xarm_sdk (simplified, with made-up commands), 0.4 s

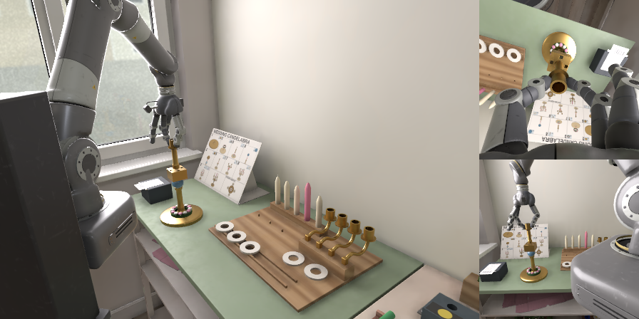R 620 -9 1084, 0 0 -100, 55 84 0, 23, tips 0 -25 175, 30 95 177, 0 21 178, -30 94 176. Base. Camera -496 -481 1405, 93 18 -33, 17 -98 -5
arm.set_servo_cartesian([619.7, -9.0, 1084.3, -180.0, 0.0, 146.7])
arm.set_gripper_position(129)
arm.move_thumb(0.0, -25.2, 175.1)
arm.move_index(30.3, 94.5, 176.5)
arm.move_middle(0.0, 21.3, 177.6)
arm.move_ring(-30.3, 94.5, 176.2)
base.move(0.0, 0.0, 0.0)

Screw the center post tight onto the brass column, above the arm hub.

arm.set_servo_cartesian([619.2, -9.7, 1084.4, -180.1, 0.0, 97.4])
arm.set_gripper_position(45)
arm.move_thumb(0.0, -13.6, 171.0)
arm.move_index(30.3, 94.4, 176.6)
arm.move_middle(0.0, 1.8, 170.6)
arm.move_ring(-30.3, 94.3, 176.2)
base.move(0.1, 0.0, 0.0)
